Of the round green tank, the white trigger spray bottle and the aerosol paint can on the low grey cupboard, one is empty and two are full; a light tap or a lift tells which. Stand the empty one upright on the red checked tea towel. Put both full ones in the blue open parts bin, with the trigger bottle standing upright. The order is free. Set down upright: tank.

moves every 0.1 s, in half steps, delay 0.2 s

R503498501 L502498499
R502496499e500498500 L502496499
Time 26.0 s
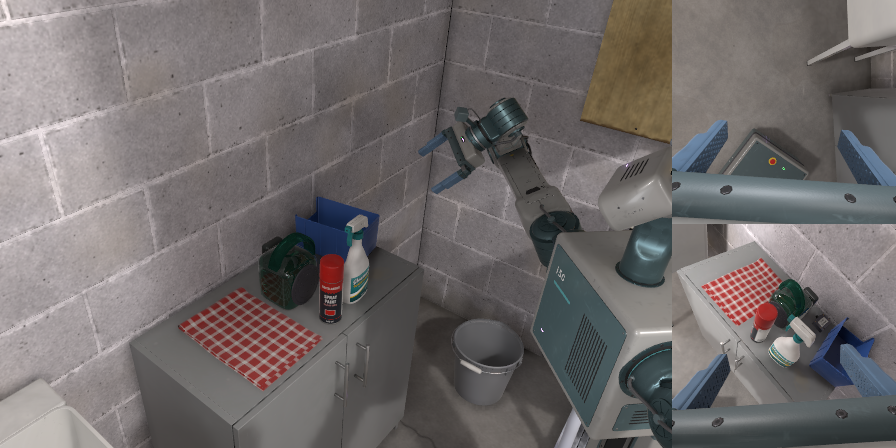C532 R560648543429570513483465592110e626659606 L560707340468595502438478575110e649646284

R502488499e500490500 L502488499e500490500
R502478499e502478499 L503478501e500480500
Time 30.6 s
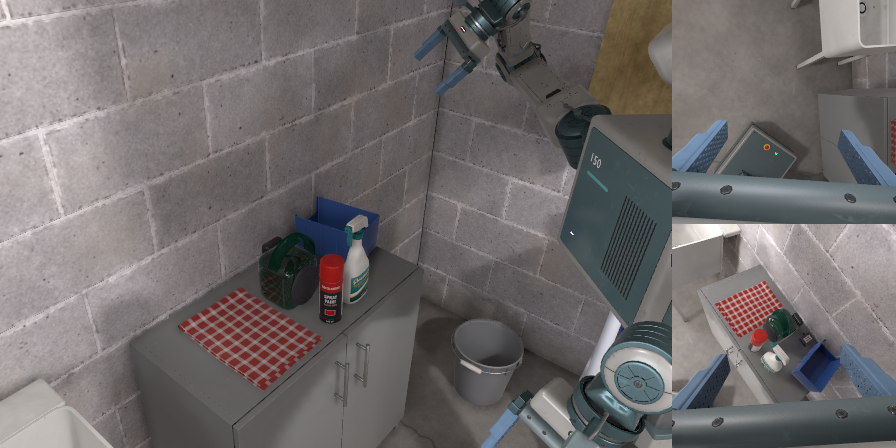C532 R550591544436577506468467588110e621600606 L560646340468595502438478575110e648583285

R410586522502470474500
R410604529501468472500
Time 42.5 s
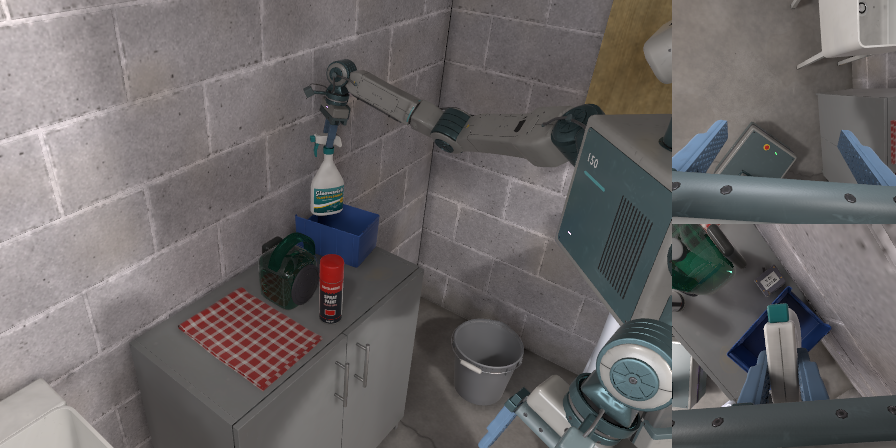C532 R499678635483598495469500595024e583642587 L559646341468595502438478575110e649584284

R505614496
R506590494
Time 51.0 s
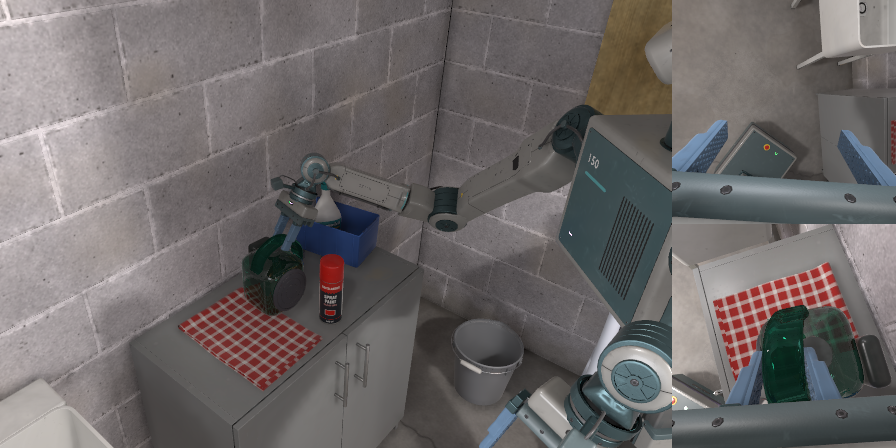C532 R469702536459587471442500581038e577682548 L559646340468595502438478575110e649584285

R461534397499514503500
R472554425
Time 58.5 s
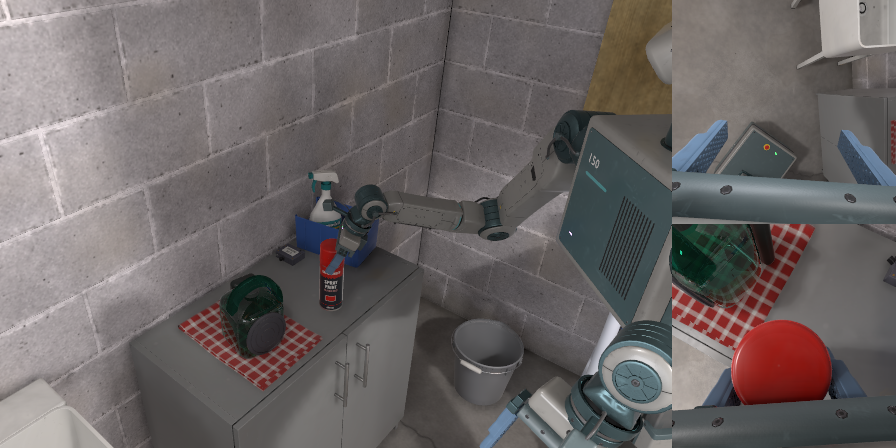C532 R504718544457590505512500599066e614690561 L559646340468595502438478575110e649584285

R518436583500540500500
R521426598500546500500
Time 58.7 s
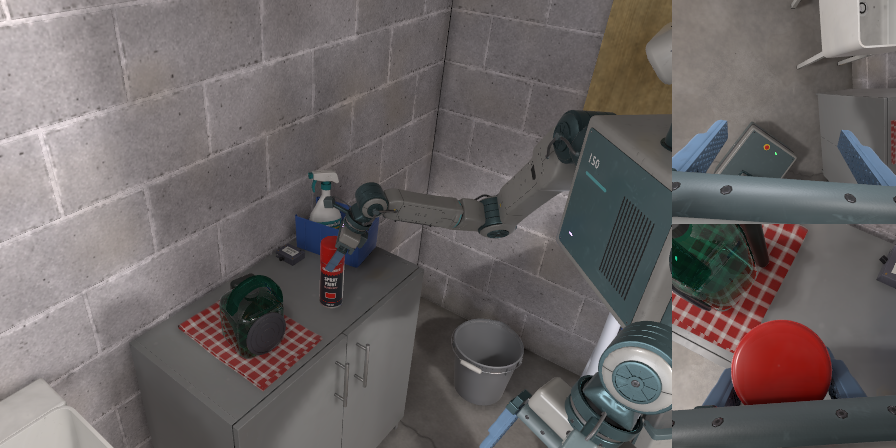C532 R504715548457590508518500598066e614688564 L559646340468595502438478575110e649584285

R523420604501550502500
R524420606501552502500
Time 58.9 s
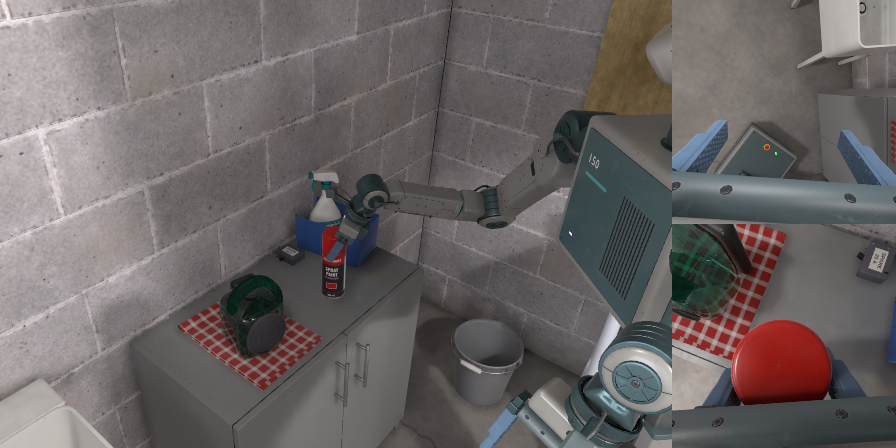C532 R506710555458590513530500596066e614682571 L559646340468595502438478575110e649584284

R526418607501552502500
R527424609500552500500
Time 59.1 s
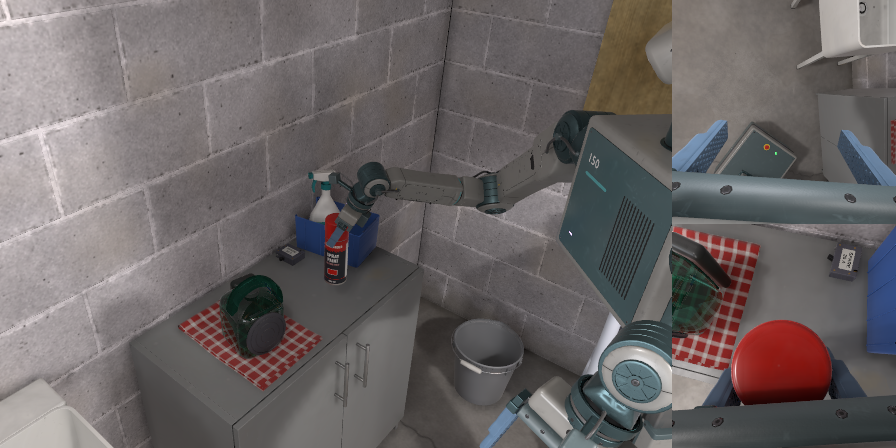C532 R507705563460590518542500591066e614675578 L559646341468595502438478575110e649584284

R528430611502552499500
R527444616502552499500
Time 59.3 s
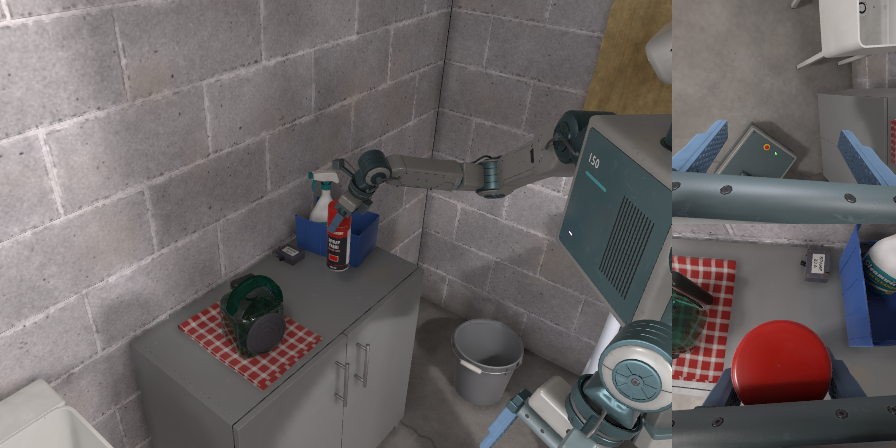C532 R509699572463590523555501584066e615667585 L559646341468595502438478575110e649584284

R528456619503554501500
R530470625501554502500
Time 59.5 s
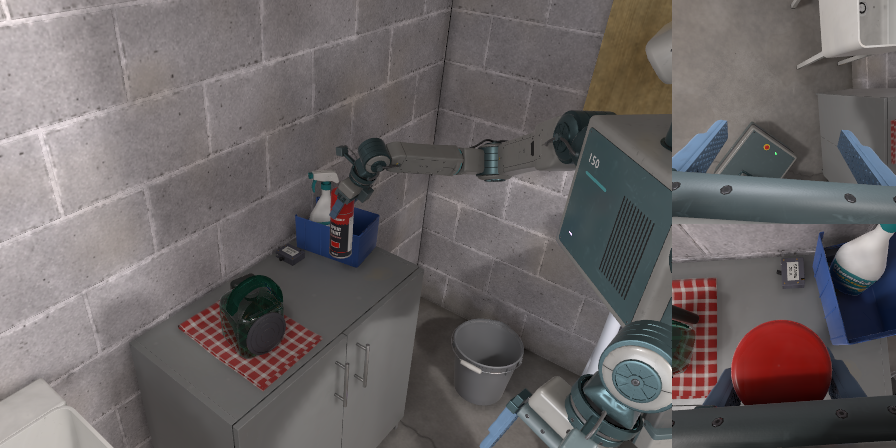C532 R511695578466590527563500578066e615662588 L559646341468595502438478575110e649584284

R531482627501554502500
R532488629500552500500
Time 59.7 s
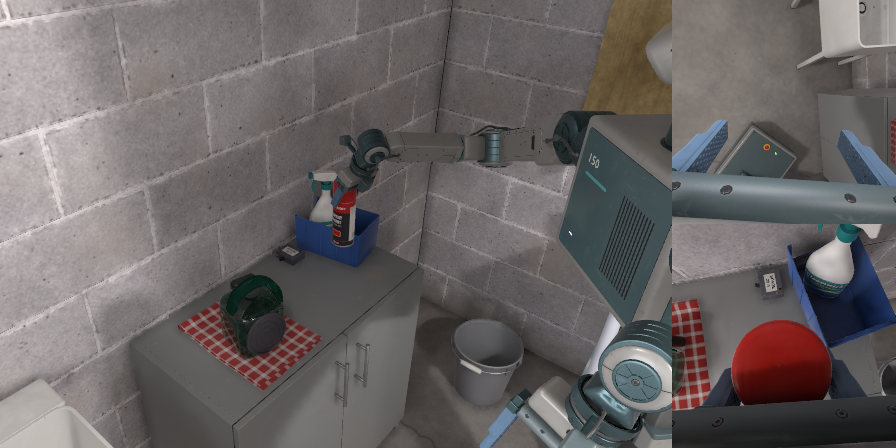C532 R513692590472590533576500565066e616650596 L559646341468595502438478575110e649584285

R533492628502552499500
R533502628502552499500
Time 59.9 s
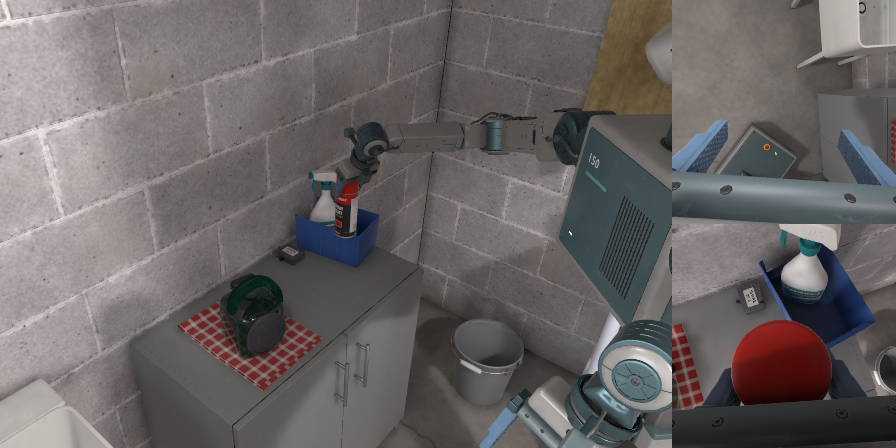C532 R515692600476590537585501553066e617643599 L559646341468595502438478575110e649584285

R531518622502550499500
R527552605502542499500
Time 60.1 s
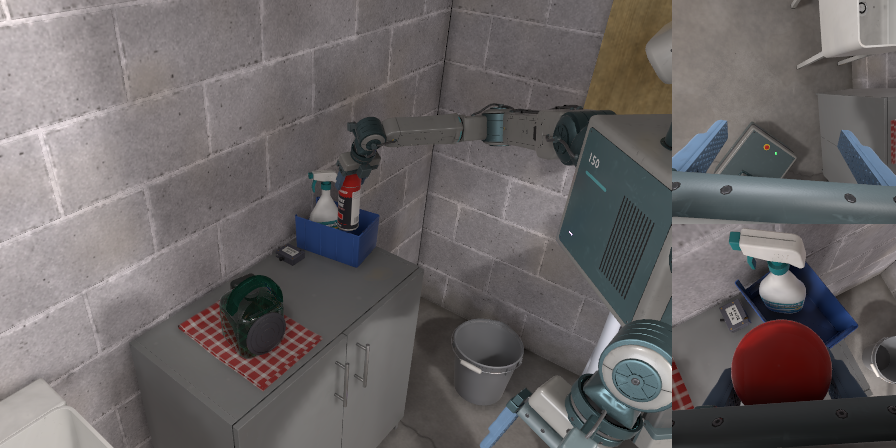C532 R518692610482590540591500541066e617639600 L559646341468595502438478575110e649584285

R523590579500532500500
R516622547501520502500
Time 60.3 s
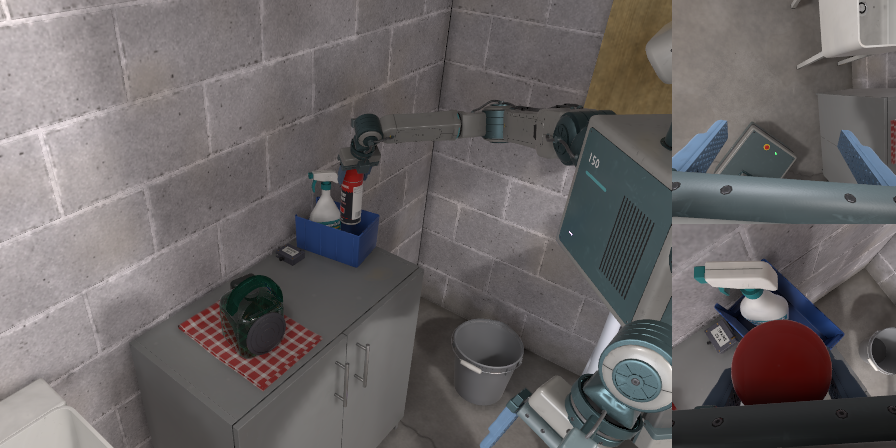C532 R520695620488590542596500529066e617640600 L559646341468595502438478575110e649584285

R510638522
R506636504
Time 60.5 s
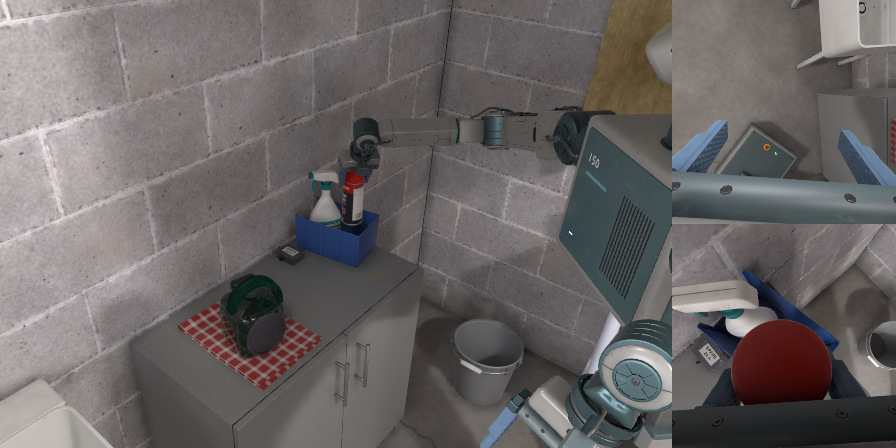C532 R521704625490590543598500522066e617647597 L559646341468595502438478575110e649583285

R502626495
R504602492
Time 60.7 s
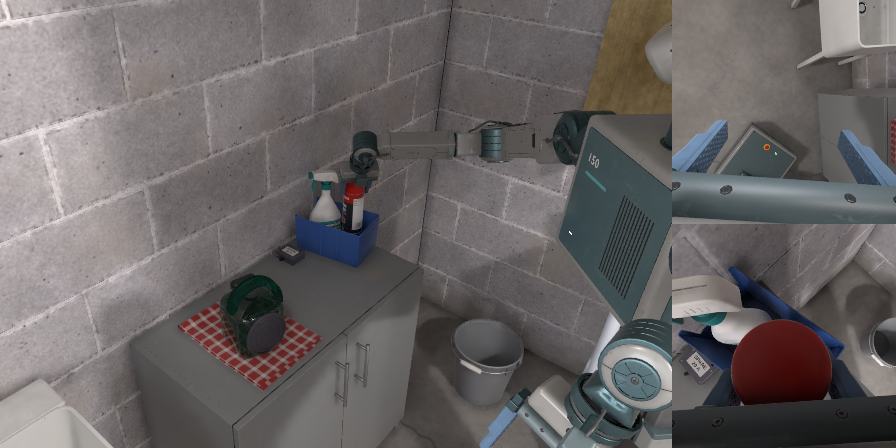C532 R521715627491590543598500520066e616655593 L559646341468595502438478575110e649583285

R502576493499500498526
R502544493
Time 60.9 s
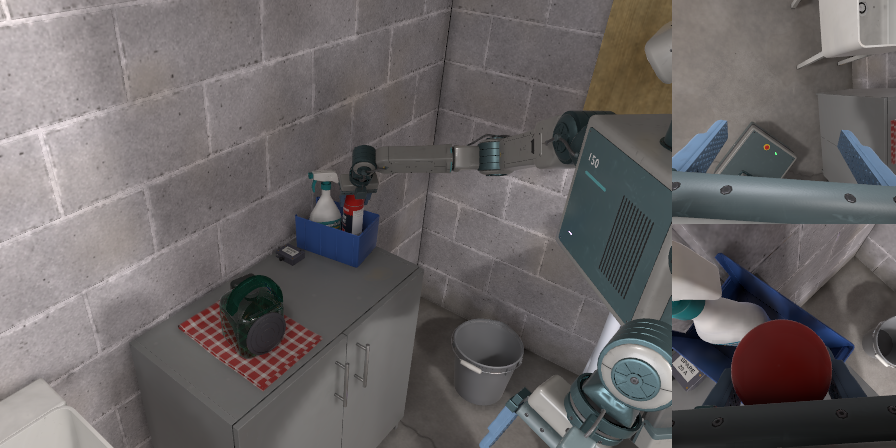C532 R522724627491590543598500520066e615662589 L559646341468595502438478575110e649584285

hold
hold
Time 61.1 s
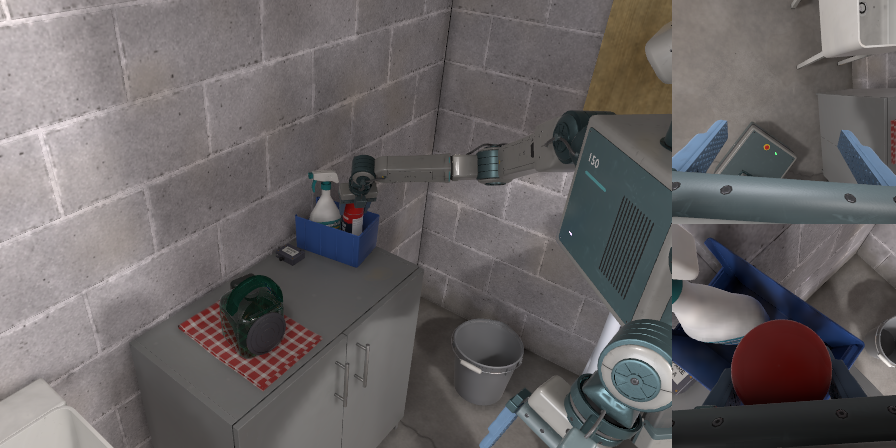C532 R522729626491590543598500520066e615664587 L559646341468595502438478575110e649584285

hold
hold
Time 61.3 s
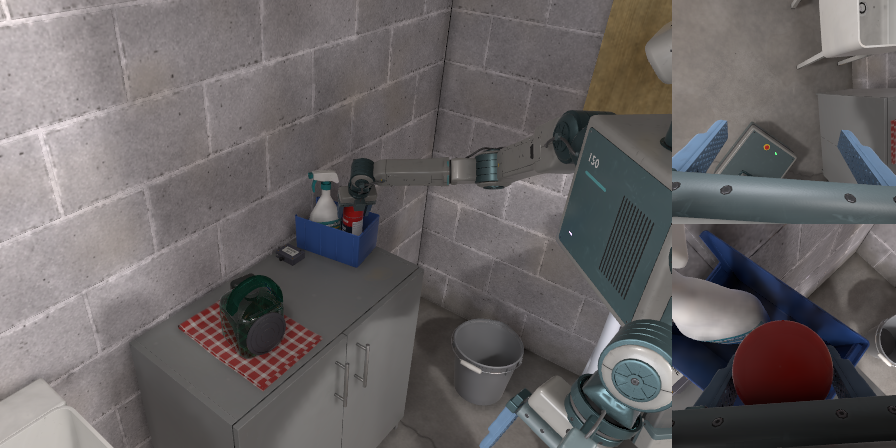C532 R521730626492590543598500520092e614666585 L559646341468595502438478575110e649584284

hold
hold
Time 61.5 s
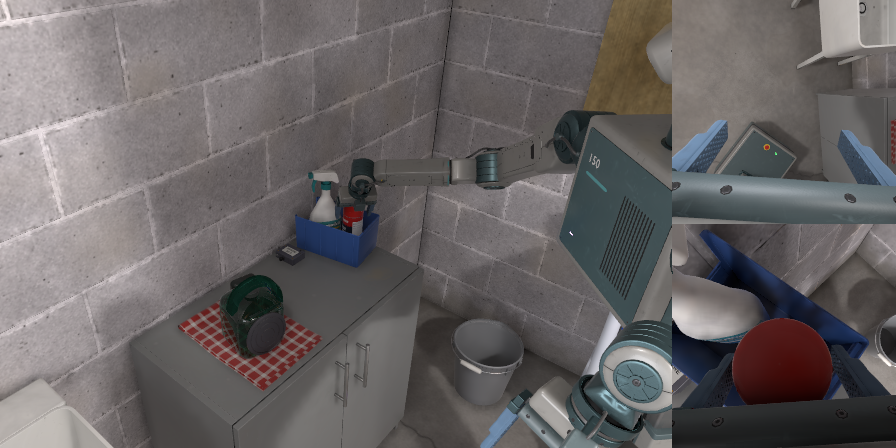C532 R522730626492590543598500520092e614666585 L560646340468595502438478575110e649584284

hold
R502480495
R505456490
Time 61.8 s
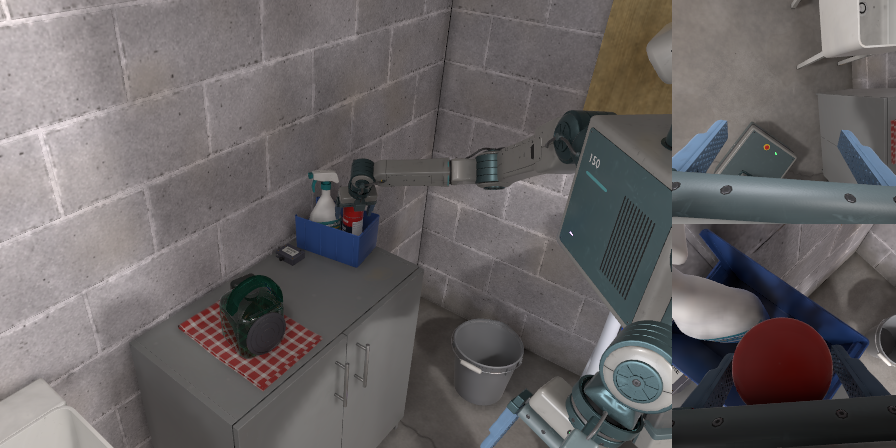C532 R521730626492590543598500520092e614667585 L559646340468595502438478575110e649584285

R507424483
R507398477501500502503
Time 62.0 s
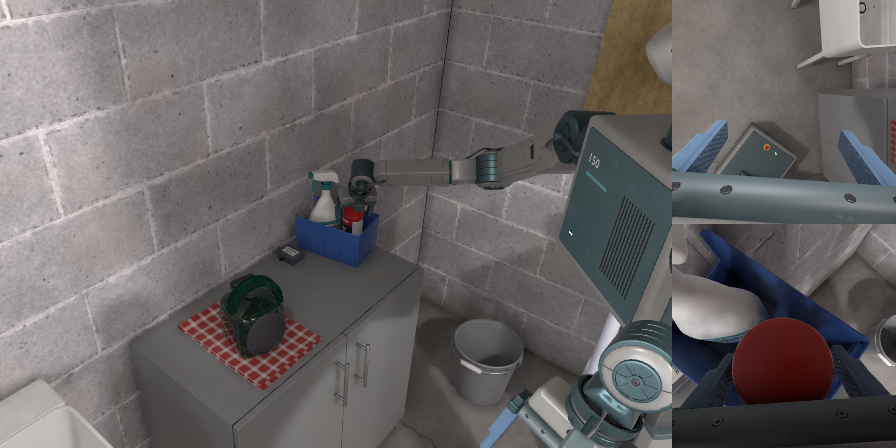C532 R521729625492590543598500520092e615665586 L559646341468595502438478575110e649583285

R511384464
R515382451500500500509
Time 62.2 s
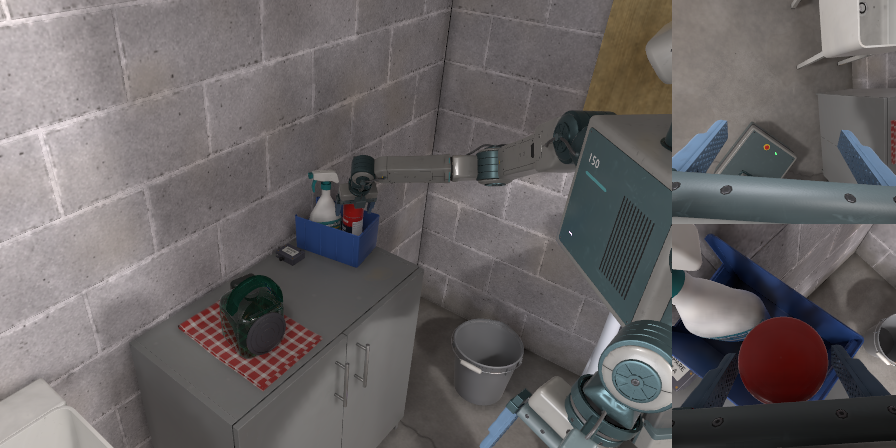C532 R522724624492590543598500520092e616661589 L559646341468595502438478575110e649583285

R525406424
R533434400499498498515
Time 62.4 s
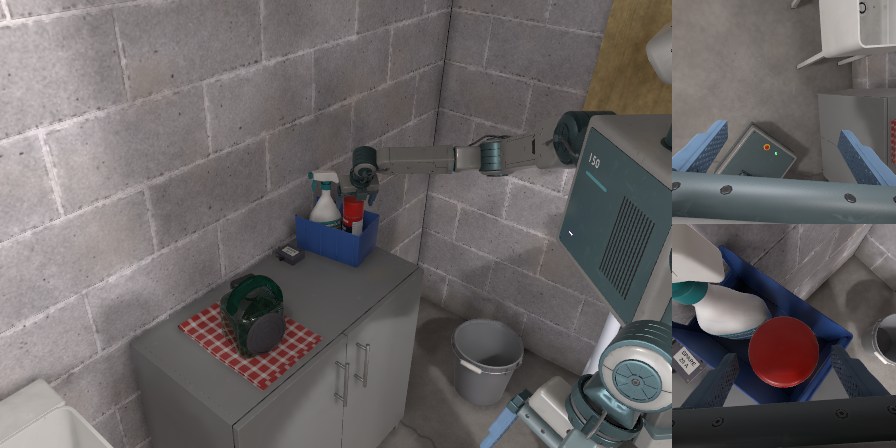C532 R522717623491590543598500520092e617658592 L559646341468595502438478575110e649583285

R538460383
R541476378500500500504
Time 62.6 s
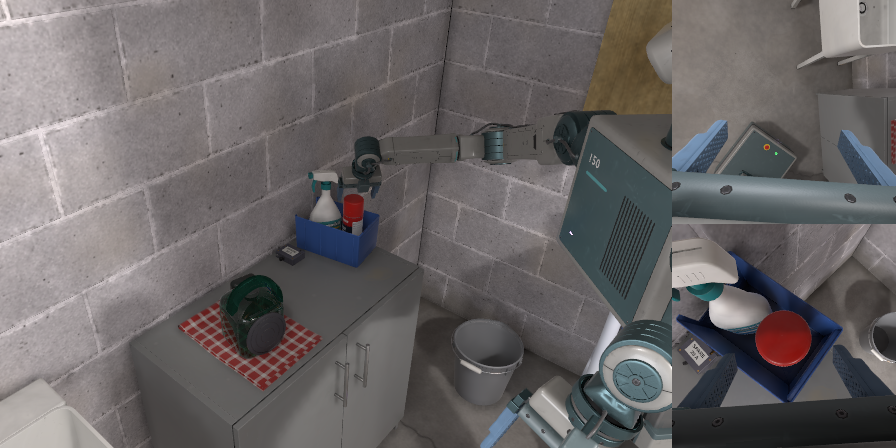C532 R523708618491590543598500520101e618651595 L560646341468595502438478575110e649583285

R535484393
R530488416
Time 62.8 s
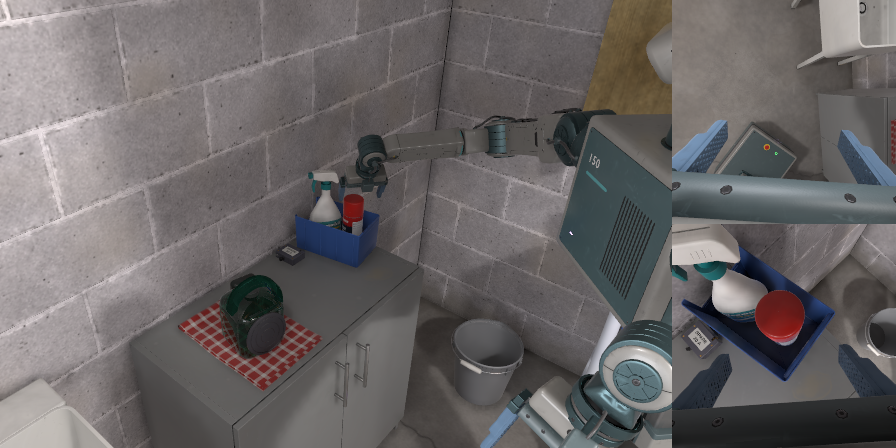C532 R527704607491590543598500521110e621647597 L560646340468595502438478575110e649583285

R520492447
hold
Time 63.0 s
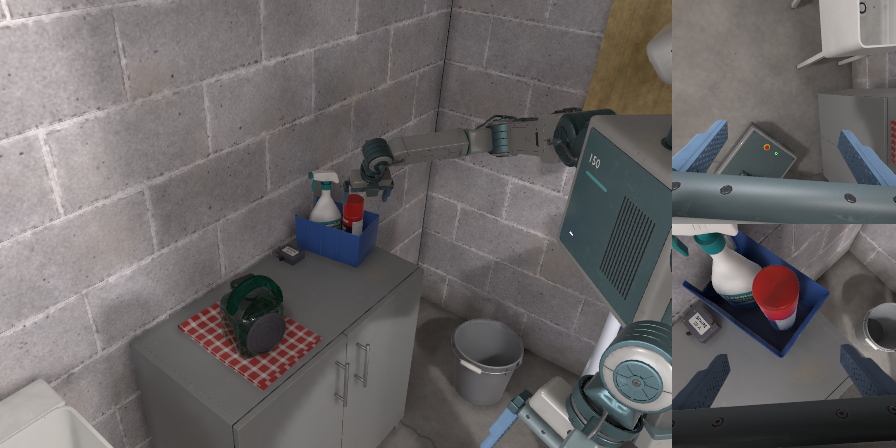C532 R529703598491590544598500520110e622649597 L560646340468595502438478575110e649583285

hold
R503498497
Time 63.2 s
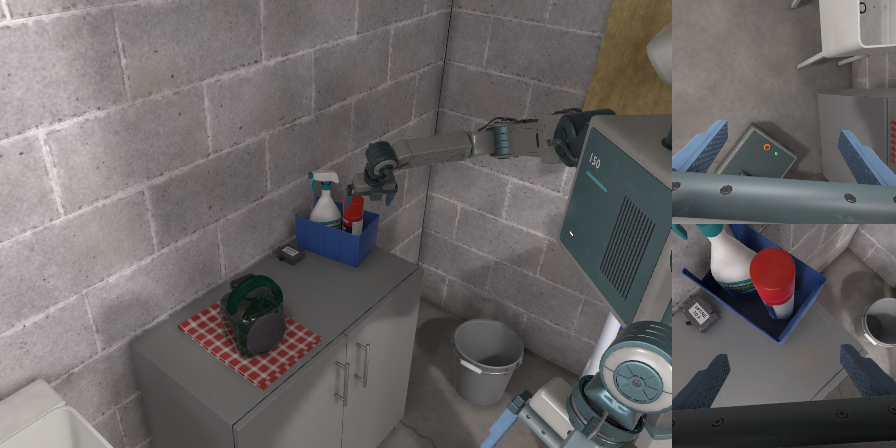C532 R531703594491590544598500520110e622649597 L560646340468595502438478575110e649583285

hold
hold
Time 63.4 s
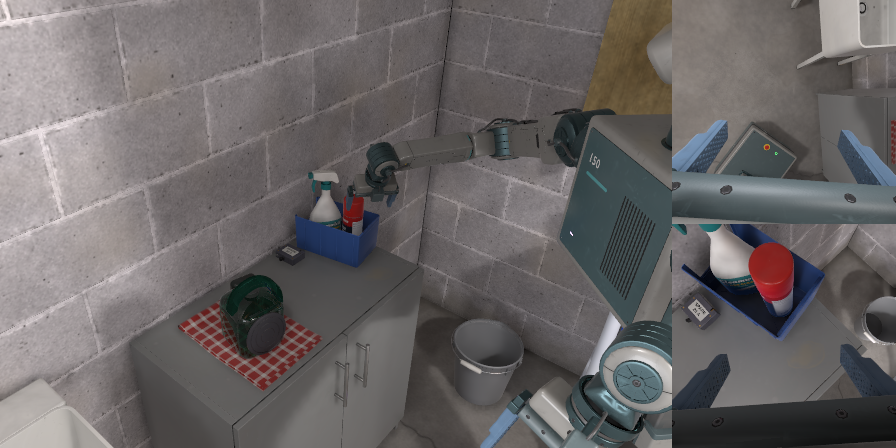C532 R531703594491590543598500520110e622650597 L559646340468595502438478575110e649583285

hold
hold
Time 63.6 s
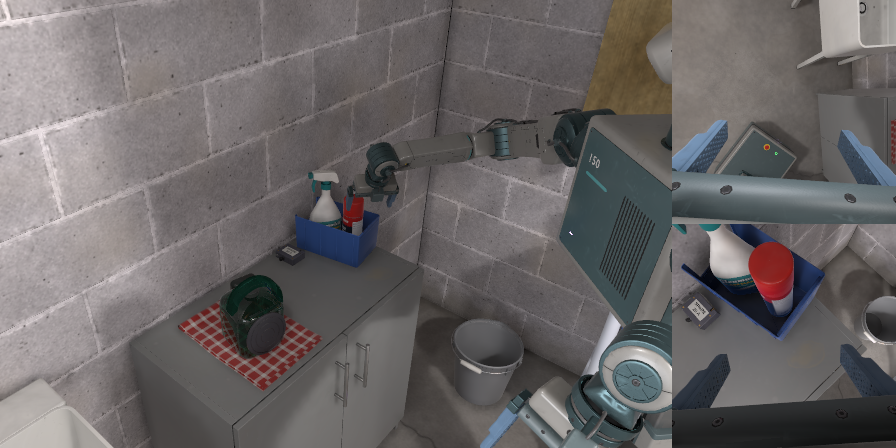C532 R531703594491590543598500520110e622650597 L559646340468595502438478575110e649583285

hold
hold
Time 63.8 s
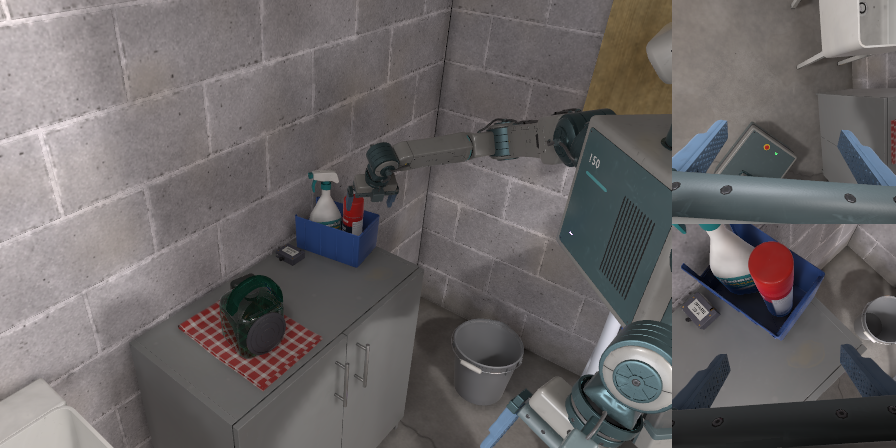C532 R531703594491590543598500520110e622650597 L559646340468595502438478575110e649583285

hold
hold
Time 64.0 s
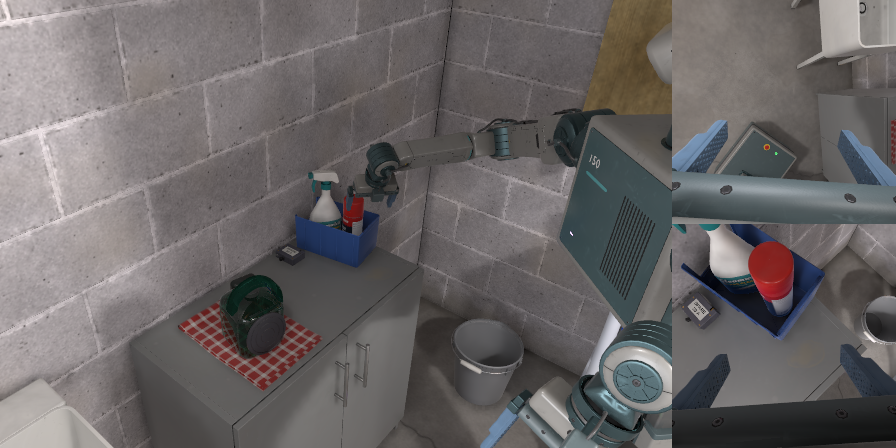C532 R531703594491590543598500520110e622650597 L560646340468595502438478575110e649583285

hold
hold
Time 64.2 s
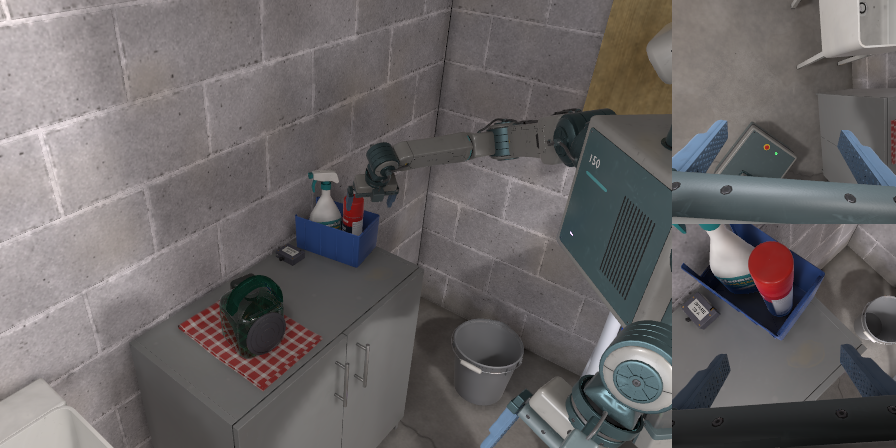C532 R531703594491590543598500520110e622650597 L559646340468595502438478575110e649583285

done
